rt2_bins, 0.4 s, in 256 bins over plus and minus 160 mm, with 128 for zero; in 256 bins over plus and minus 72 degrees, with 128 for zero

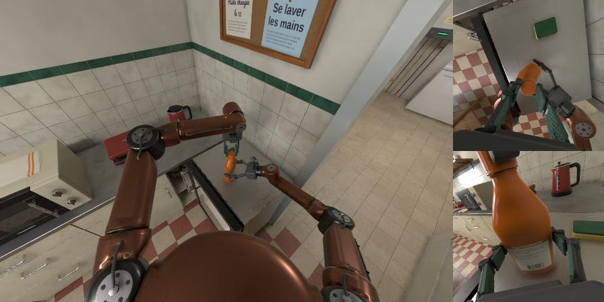R 641 60 101, 21 92 -34, 97 -23 -1, 98. L 641 56 256, 1 0 -100, 22 -97 0, 38. Camera 78 10 901, 66 9 -75, 13 -99 0

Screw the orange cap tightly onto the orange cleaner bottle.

0 128 128 128 128 128 128 92 128 128 128 128 128 77 201
